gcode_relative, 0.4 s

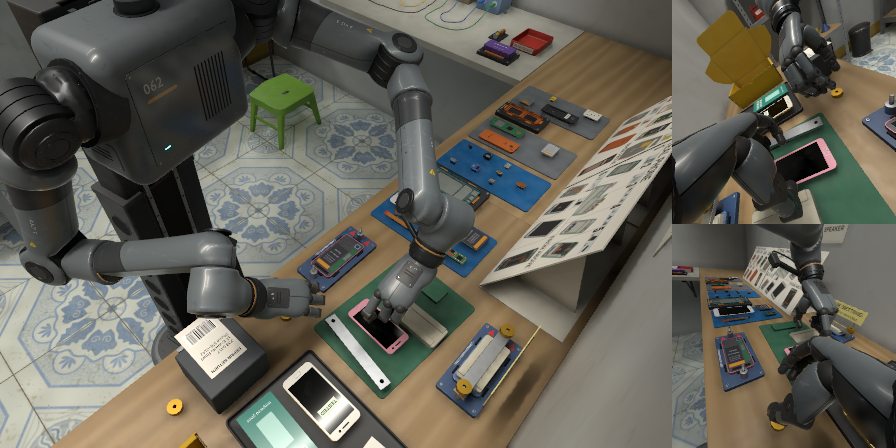R 369 -67 77, -24 41 -88, 86 52 0, 43, tips 17 17 123, 26 77 124, 6 77 124, -15 77 121. L 532 12 65, -6 -1 -100, 12 99 -1, 34, tips 17 -12 111, 27 -81 113, 6 -44 75, -13 -41 66. Base. Camera 682 -429 819, -35 57 -75, 84 54 2

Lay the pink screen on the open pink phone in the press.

T1 G91 G1 X0.0 Y0.0 Z0.0 A0.0 B0.0 C0.0 S43.6
T2 G91 G1 X-0.8 Y-14.2 Z-30.9 A0.0 B0.5 C-0.5 S34.5
